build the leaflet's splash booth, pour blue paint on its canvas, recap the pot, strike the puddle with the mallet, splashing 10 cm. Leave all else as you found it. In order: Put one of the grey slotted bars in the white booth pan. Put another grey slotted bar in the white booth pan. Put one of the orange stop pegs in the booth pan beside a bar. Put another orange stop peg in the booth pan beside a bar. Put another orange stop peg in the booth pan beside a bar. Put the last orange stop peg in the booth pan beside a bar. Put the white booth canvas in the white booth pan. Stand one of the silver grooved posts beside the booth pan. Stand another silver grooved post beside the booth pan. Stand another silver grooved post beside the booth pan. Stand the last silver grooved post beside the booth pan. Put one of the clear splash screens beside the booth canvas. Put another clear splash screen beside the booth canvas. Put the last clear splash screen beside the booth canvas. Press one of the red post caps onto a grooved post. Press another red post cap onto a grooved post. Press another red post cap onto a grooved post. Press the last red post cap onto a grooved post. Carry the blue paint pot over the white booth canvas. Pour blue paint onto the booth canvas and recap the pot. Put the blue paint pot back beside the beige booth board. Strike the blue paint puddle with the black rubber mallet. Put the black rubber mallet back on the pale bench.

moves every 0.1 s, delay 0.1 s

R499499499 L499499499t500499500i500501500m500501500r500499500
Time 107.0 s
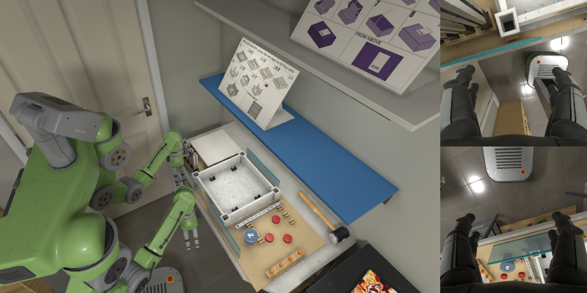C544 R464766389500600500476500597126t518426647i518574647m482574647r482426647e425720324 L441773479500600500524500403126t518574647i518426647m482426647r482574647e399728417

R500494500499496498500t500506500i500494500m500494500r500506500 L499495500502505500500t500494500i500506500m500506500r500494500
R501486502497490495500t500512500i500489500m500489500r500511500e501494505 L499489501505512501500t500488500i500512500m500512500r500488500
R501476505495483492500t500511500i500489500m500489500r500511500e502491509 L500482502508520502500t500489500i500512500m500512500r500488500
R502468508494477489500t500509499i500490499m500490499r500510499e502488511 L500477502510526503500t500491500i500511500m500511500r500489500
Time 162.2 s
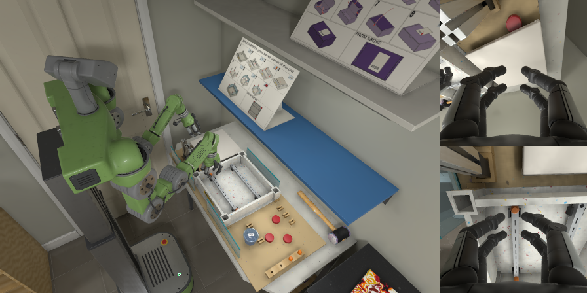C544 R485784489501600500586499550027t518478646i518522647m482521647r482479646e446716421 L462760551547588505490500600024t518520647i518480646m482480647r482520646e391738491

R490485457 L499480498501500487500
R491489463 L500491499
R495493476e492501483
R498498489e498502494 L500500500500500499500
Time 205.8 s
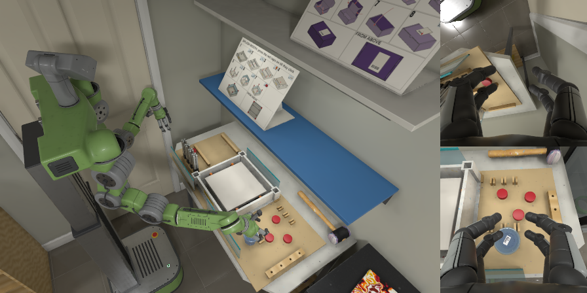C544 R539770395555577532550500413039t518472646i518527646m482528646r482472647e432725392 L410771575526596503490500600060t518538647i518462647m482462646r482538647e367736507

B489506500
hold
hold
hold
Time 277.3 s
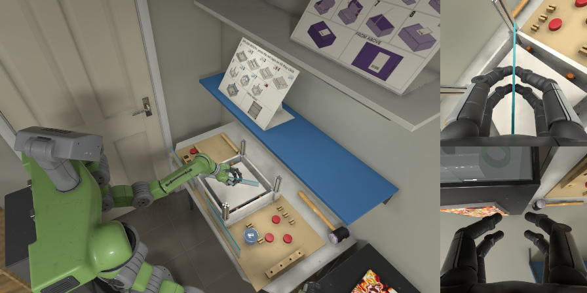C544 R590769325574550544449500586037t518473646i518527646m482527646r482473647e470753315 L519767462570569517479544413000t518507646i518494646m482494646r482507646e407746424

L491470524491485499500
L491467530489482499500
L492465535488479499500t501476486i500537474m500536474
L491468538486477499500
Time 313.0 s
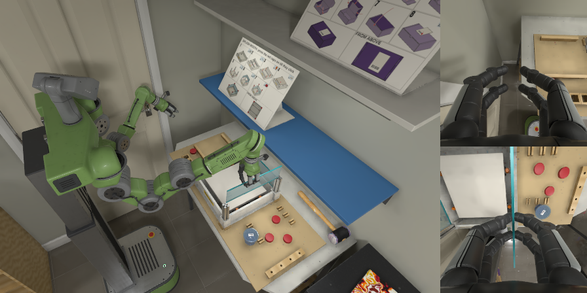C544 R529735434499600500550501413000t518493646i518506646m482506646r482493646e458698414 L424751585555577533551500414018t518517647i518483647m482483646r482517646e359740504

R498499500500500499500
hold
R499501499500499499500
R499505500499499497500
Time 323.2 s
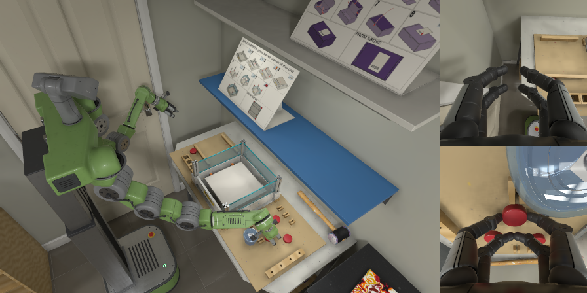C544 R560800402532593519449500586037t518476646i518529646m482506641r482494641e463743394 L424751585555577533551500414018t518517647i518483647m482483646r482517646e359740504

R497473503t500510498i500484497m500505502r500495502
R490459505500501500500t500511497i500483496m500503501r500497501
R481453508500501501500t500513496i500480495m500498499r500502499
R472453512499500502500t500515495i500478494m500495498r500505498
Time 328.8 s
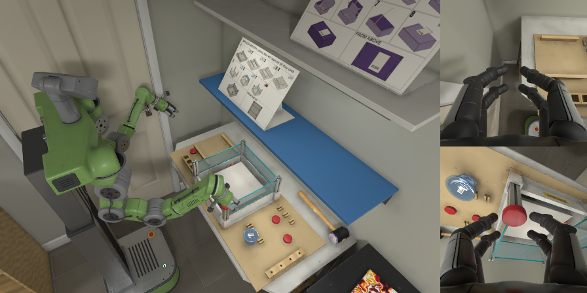C544 R505757421523593530421500562053t518466647i518535647m482533646r482467646e428744399 L424751585555577533551500414018t518517647i518483647m482483646r482517646e360740504

R483493514
R481500515
R487506510
R494512504
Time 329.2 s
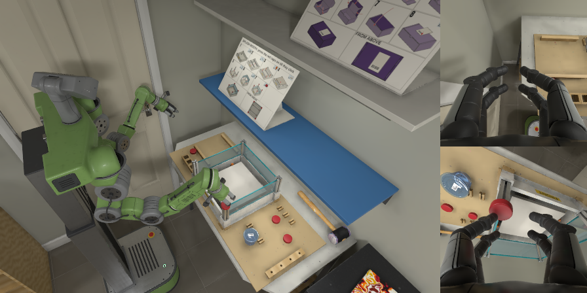C544 R500754426524593530421500562052t518466647i518534647m482534646r482466646e424743401 L424751585555577533551500414018t518517647i518483647m482483646r482517646e360740504

R497517501
R499519500
hold
Rt502504501
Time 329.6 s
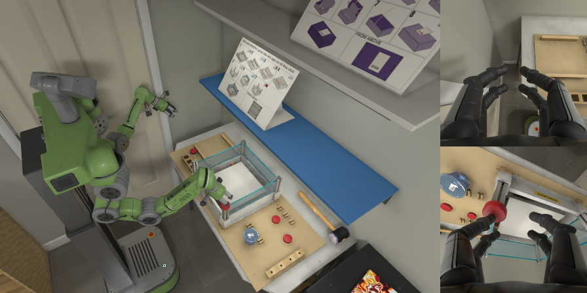C544 R498756427526592528421504562055t517463646i518534647m482534646r482466646e422745401 L423751585556576533551500414018t518517647i518483647m482483646r482517646e360740504

Rt502505501
Rt502506501
R501509500t503506501
R501496500t503506502
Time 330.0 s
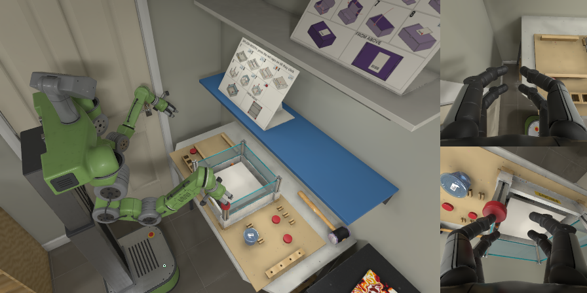C544 R498756427527592527421505562055t517463646i518534647m482534646r482466646e422746401 L423751586556577533551500414018t518517647i518483647m482483646r482517646e360740504

R509487499506503502500t503504501i500502500m500502500r500498500e504484497 Le500501500
R524483495509508496500t501502501e510490496
R537487490510512492500t499497499
R545496487510514490500t498496499
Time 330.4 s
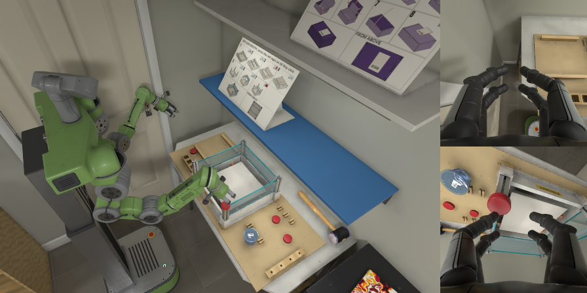C544 R504752427528591531425501566051t520468647i518535647m482535646r482465646e424741401 L424751586555577533551500414018t518517647i518483647m482483646r482517646e360740504

R549504485510514488500
R549511483510514486500
R548517482510514485500
R545523483509514484500
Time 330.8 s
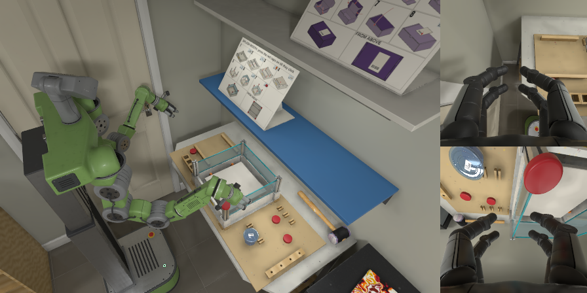C544 R524753422548580536439500579056t518464646i518536647m482536646r482464646e432748398 L424751585555577533551500414018t518517647i518483647m482483646r482517646e360740505

R543528485508513485500
R541532486507512487500
R537530489506511489500
R530527492505509491500
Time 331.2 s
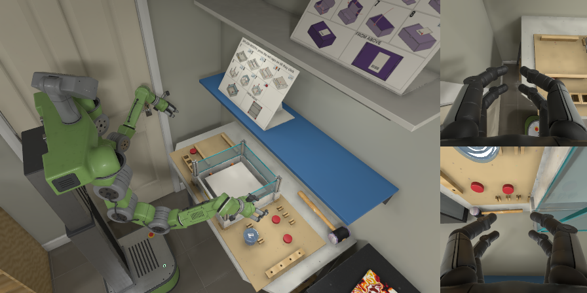C544 R544764415568564535454500589056t518464646i518536647m482536646r482464646e432756397 L424751585555577533551500414018t518517647i518483647m482483646r482517646e360740504

R519518495503505494500
R508508497501503496500
hold
hold
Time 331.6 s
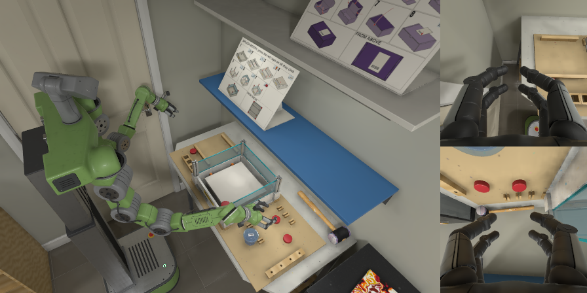C544 R554772413576557532462499592056t518464646i518536647m482536646r482464646e432759396 L424751585555577533551500414018t518517647i518483647m482483646r482517646e360740504

R498499500500500500500
hold
hold
B500496500
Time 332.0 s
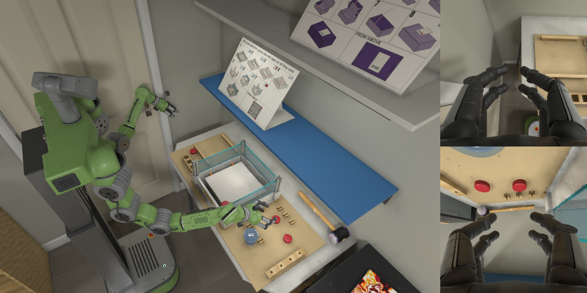C544 R553772413576556532462499593056t518464646i518536647m482536646r482464646e432759396 L424751585555577533551500414018t518517647i518483647m482483646r482517646e360740504

B499485500
B499470501
B499459501
B499454501
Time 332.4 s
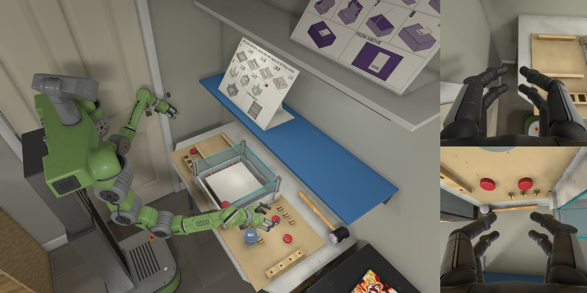C544 R557771407577556531462500593056t518464646i518536647m482536646r482464646e435759391 L427751580556577532551499414018t518517647i518483647m482483646r482517646e363740499

B499458500
B499468500
B499485500
hold
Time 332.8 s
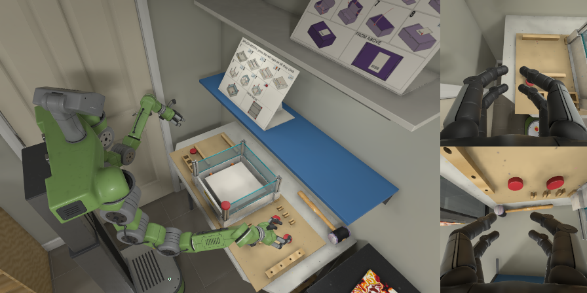C544 R566773390576557532462498592056t518464646i518536647m482536646r482464646e443759376 L437750562555577533551501414018t518517647i518483647m482483646r482517646e371740484

hold
hold
hold
hold
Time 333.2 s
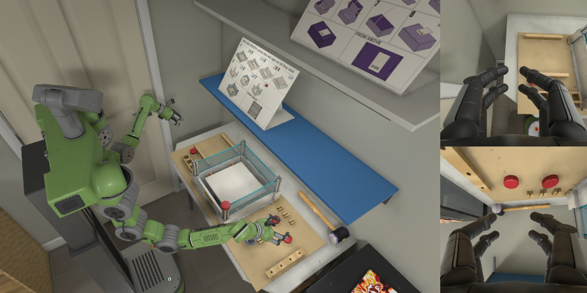C544 R564771394576556532462500592056t518464646i518536647m482536646r482464646e443759376 L434751566555577532551499414018t518517647i518483647m482483646r482517646e371740484

hold
hold
hold
hold
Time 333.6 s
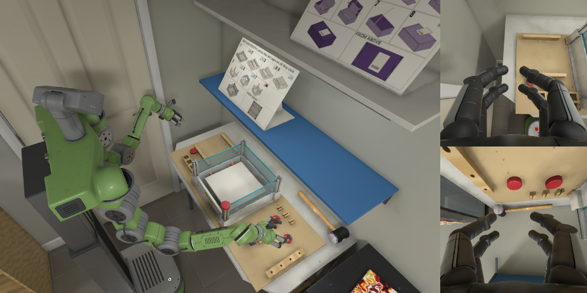C544 R565772392576556532462499592056t518464646i518536647m482536646r482464646e443759375 L435751564555577533551500414018t518517647i518483647m482483646r482517646e371740483

R505507505
R513517509
R519528512
R522534513
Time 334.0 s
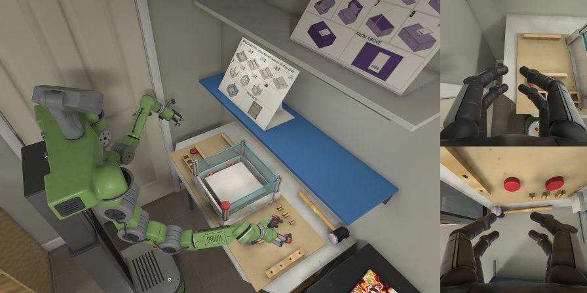C544 R569777395576556532462499592056t518464646i518536647m482536646r482464646e445759376 L435751564555577533551500414018t518517647i518483647m482483646r482517646e371740483

R519532511
R513523508
R506512504
hold
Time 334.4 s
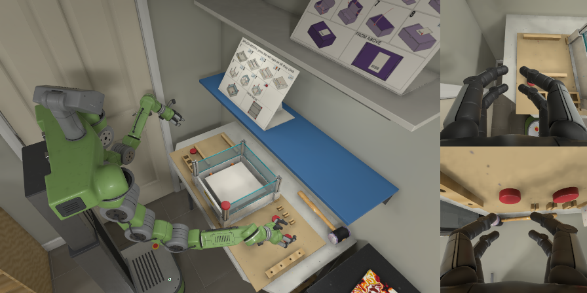C544 R577789399576557532462499592056t518464646i518536647m482536646r482464646e451758378 L435751564555577533551500414018t518517647i518483647m482483646r482517646e371740483

hold
hold
hold
hold
hold
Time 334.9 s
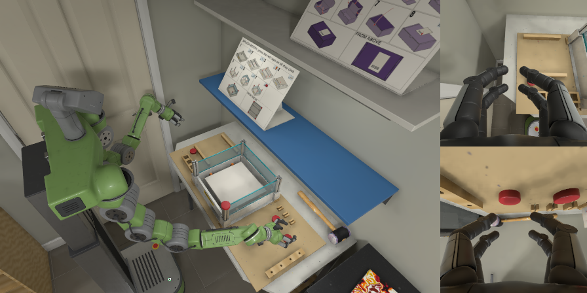C544 R577790399576556532462499592056t518464646i518536647m482536646r482464646e452758378 L435751564555577533551500414018t518517647i518483647m482483646r482517646e371740483

R500499500
hold
hold
hold
R503508499
